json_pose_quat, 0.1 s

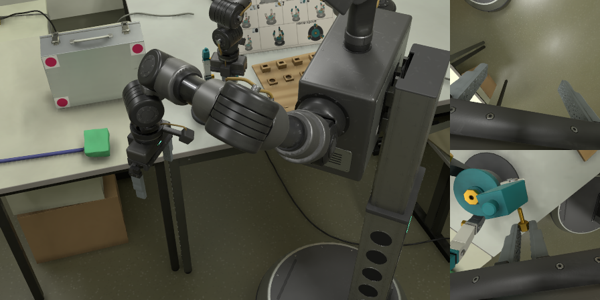R 492 -212 177, 0 0 -100, -99 -16 0, 15. L 359 455 484, 0 0 -100, 0 100 0, 110. Base. Camera -198 1213 1494, 31 -63 -71, -91 -42 -3
{"right": {"position": [0.492, -0.212, 0.177], "rotation": [0.002, 0.762, -0.648, 0.001], "gripper": 0.015}, "left": {"position": [0.359, 0.455, 0.484], "rotation": [0.000, 0.000, 1.000, 0.000], "gripper": 0.110}, "base": [0.000, 0.000, 0.000]}

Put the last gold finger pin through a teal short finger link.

{"right": {"position": [0.492, -0.213, 0.177], "rotation": [0.003, 0.762, -0.648, 0.001], "gripper": 0.000}, "left": {"position": [0.359, 0.455, 0.483]}}
